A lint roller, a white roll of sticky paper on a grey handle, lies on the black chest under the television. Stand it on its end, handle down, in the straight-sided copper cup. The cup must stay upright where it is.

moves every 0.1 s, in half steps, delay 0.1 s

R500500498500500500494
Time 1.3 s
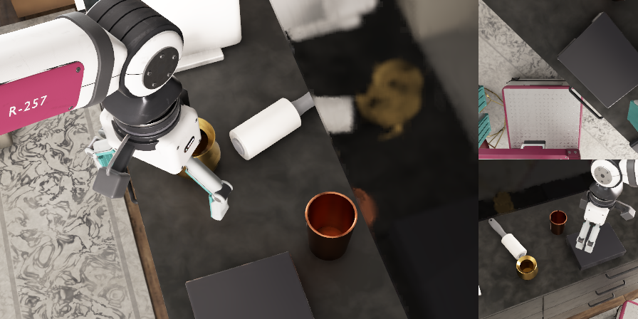C558 R470688355500600499589500454120e415596296

R502506508
R507514522500504498487
R515530545502508496500
R524546569502512494494
R529556584503516492500
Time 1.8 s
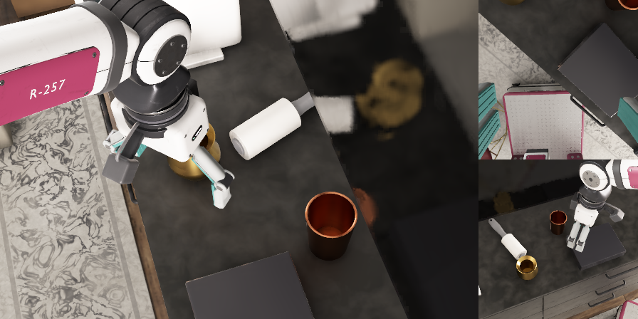C558 R472693363502600500586498450104e418597301

R530562592503518490494
R530564592503520490500
R532566594505520490494
R532566590505520488500
R532566590505522488494
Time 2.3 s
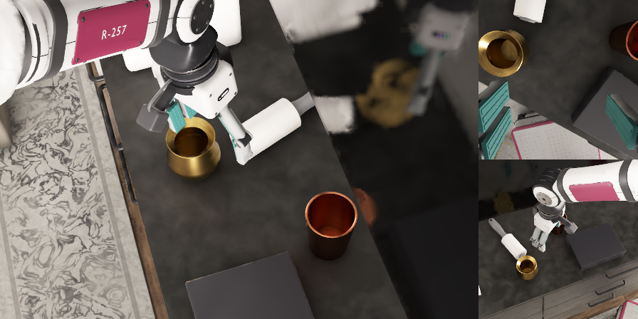C558 R481710388510599501576492435089e431606323

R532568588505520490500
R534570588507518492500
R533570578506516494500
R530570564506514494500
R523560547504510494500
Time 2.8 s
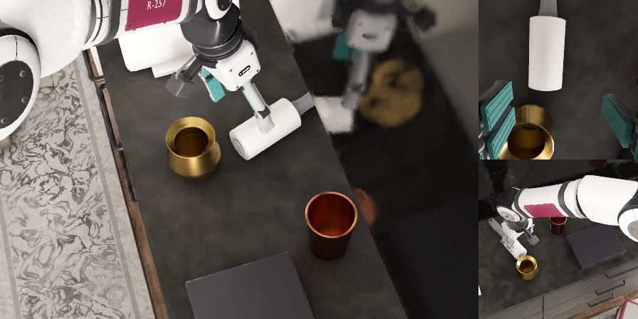C558 R490729412518598501562490422083e438623346

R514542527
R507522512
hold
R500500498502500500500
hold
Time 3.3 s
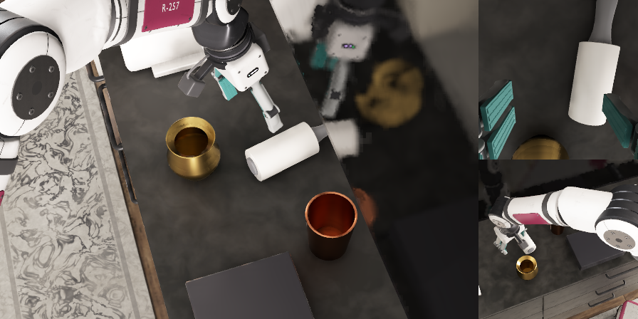C558 R493737417520598501559489420083e440632354

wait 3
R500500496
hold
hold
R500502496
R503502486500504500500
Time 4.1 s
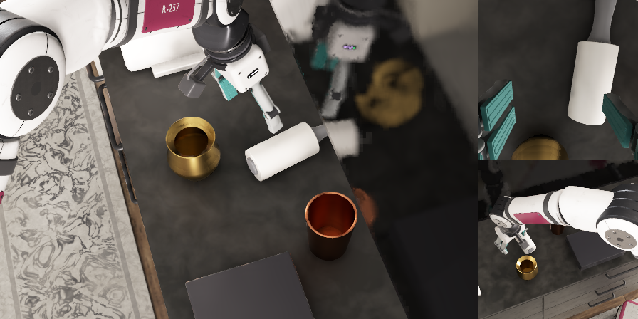C558 R493737417520598502559490420083e440632353

R508502471500510500500
R515506455500516500500
R521518449500518500500
R520540463500512500500
R517560481500506500500
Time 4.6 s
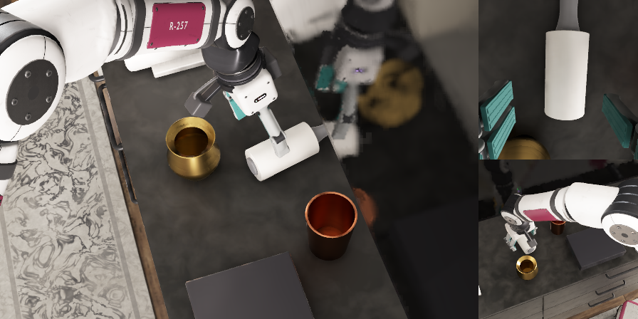C558 R497740407520598500550490414083e441630351

R514562493
R512552497
R506536498
R502520498
R502510498
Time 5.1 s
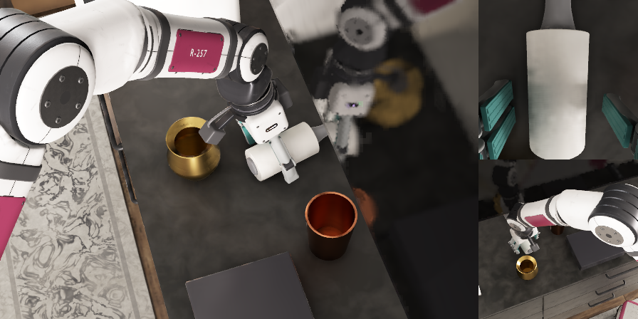C558 R499753406520598499549490413083e445637355

hold
hold
R498498500500500500460
R498500500500500500460
R500500500500500500460
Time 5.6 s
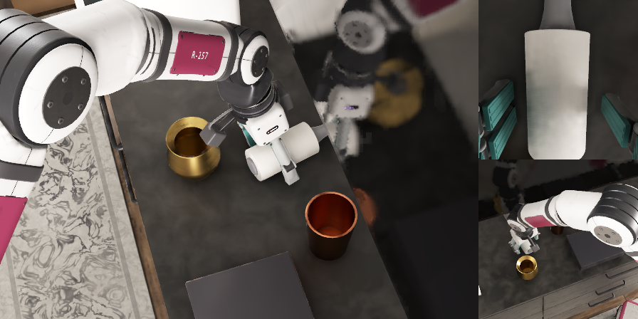C558 R500754406520598499549490413074e446638355

R500500498500500500460
R500500498502500500490
R500500498502500500490
R500500498500500500490
hold
hold
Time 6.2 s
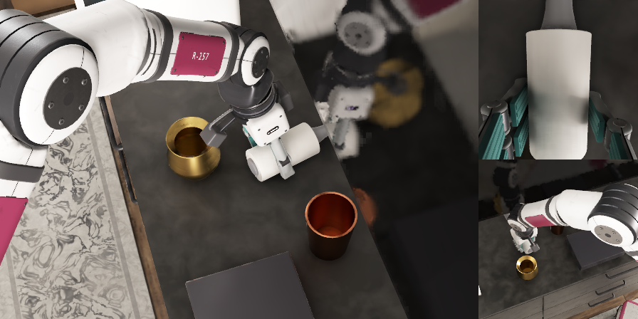C558 R500754406519598500549490413050e446638355

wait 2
R498486494494498494500
R497472488483494491500
R494454474465490486500
R495440456451486483500
R490428444441484486500
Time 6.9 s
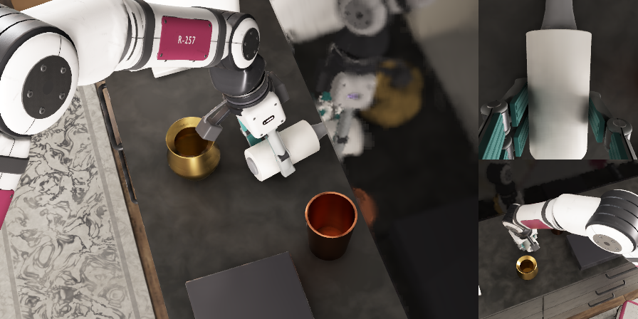C558 R499748403526596487551475418050e440637358

R488424439433484488500
R484426437429486490500
R480424437428488495500
R478422439428490499500
R478422443428490503500
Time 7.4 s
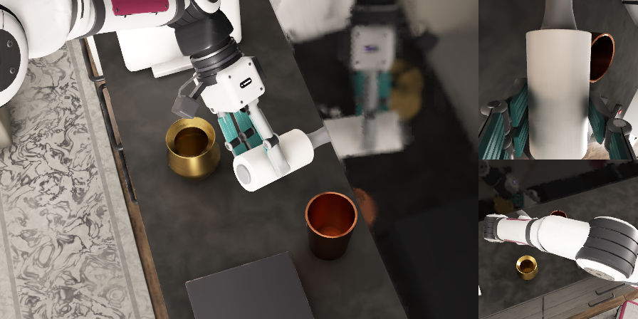C558 R497730389539574445556434450050e428639364

R477420445428492507500
R475420449428494509500
R477418453429496511500
R484420461431496510500
R500434468437490512500
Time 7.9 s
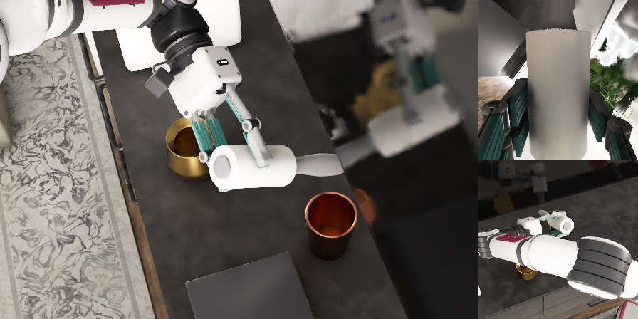C558 R490706374542523413563423510050e421644369

R513454479447486515500
R515476487465488514500e480506507
R512494495483492513500e480500503
R506500500493496508500
R504500498498498502500
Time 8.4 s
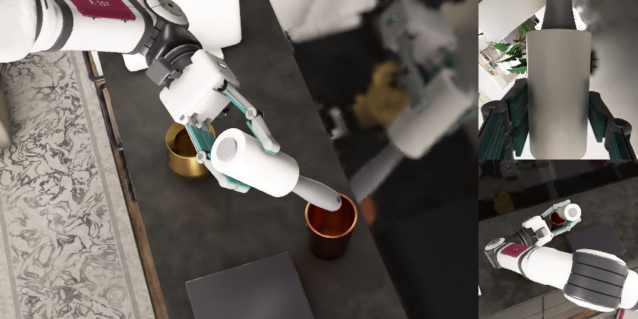C558 R492695369550493414569443545050e417646370

hold
hold
R502496498498498500500
R504494500492494502500
R510502501489490513500
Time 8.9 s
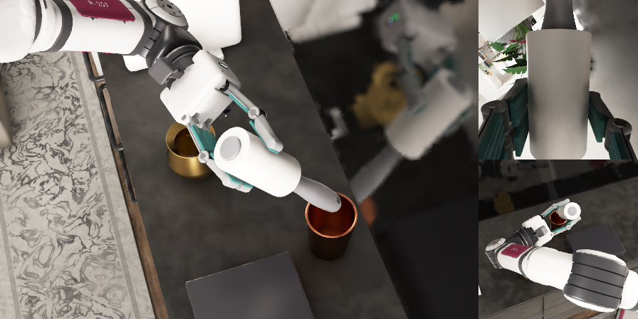C558 R493695369551493414569444546050e417645370

R516516501489488523500
R526532500492486525500
R530546498494486524500
R530556494499490520500
R527558490505494514500
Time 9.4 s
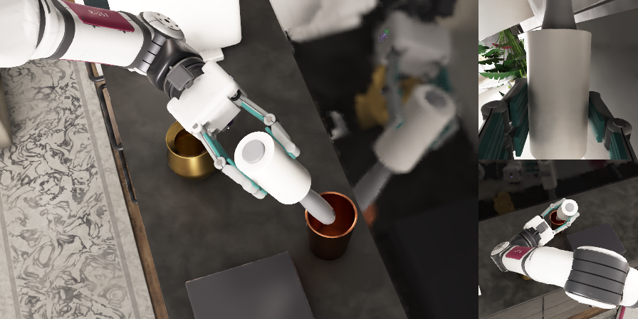C558 R497699370561494421571460558050e419645370

R523556489508498507500
R517550491510500503500
R512536493508502501500
R506522494506502500500
R502510496504500500500
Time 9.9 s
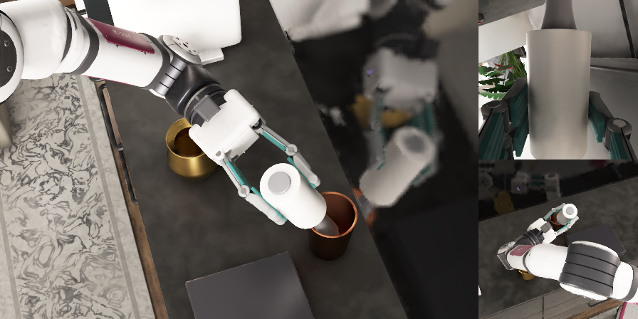C558 R504714368563504423573464558050e424650371

hold
hold
hold
R500504498
R502508498502500500500
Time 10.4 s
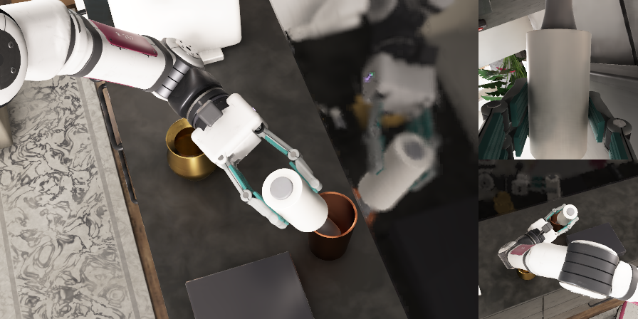C558 R504716368563505423573463557050e424650371

R502510498
R502510496502502500500
R502512496
R500512498502500500500
R500500498500500500500
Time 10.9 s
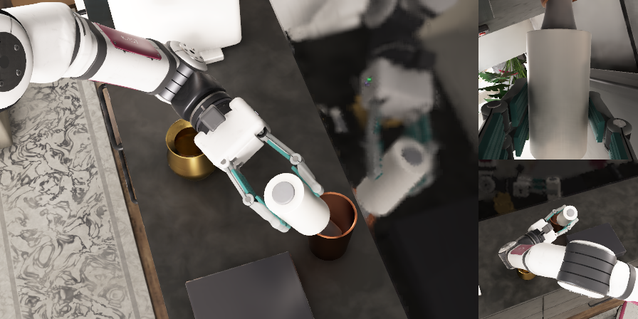C558 R505718368563506422573461556050e425652372

hold
hold
hold
hold
hold
R498500498500500502510
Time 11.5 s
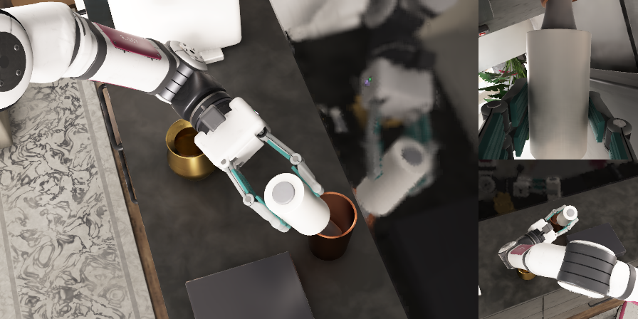C558 R505718368563506422573461556050e425652372

R498500498500500502507
R500500498
hold
R500500498500500500507
hold
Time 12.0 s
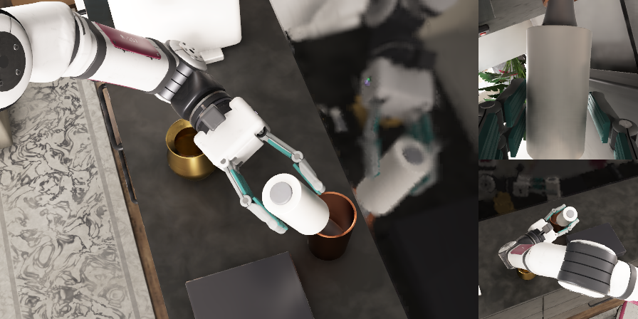C558 R505718368563507422574462556057e425651372

hold
hold
R500502498502500500508
hold
R498498500
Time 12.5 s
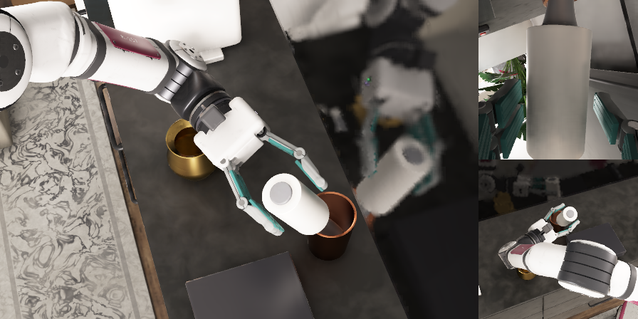C558 R505718368563507422574462556072e425651372

R485490511
R470482526
R452472541
R441466552
R437462556
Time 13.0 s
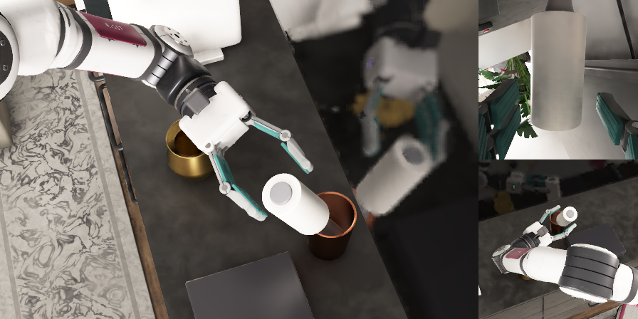C558 R499714373563507423573462556072e421649372

R437462554
R449470543
R462478532498500498500
R483490513
R496498502
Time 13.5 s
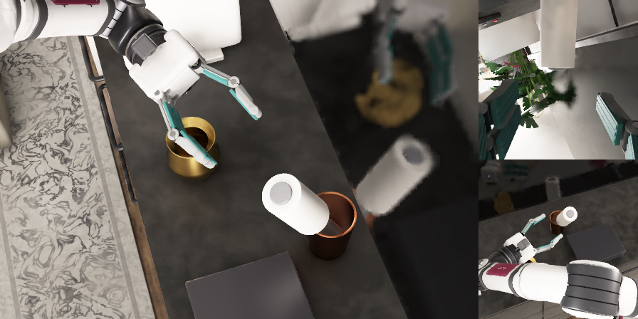C558 R485705386563507423573462556072e413649372

R500500498500500500500
hold
hold
hold
hold
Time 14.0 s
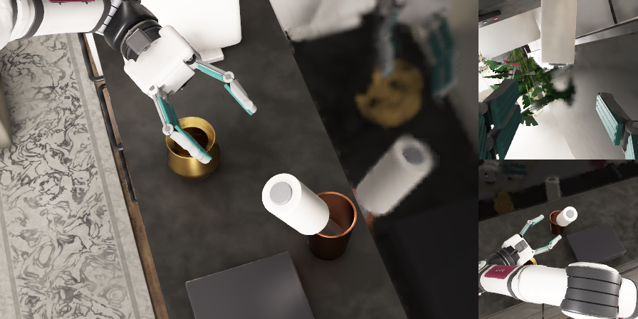C558 R483704387563507423573462556072e413649372

hold
hold
hold
hold
hold
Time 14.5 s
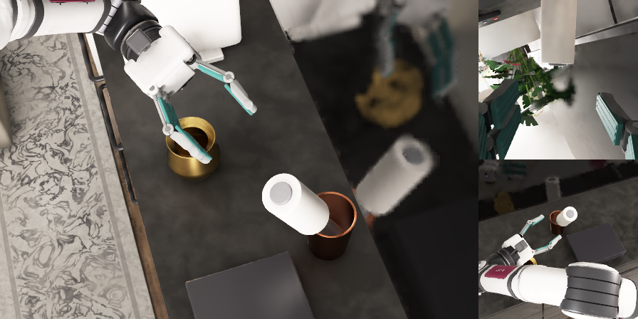C558 R483704387563506423573462556072e413649373

done
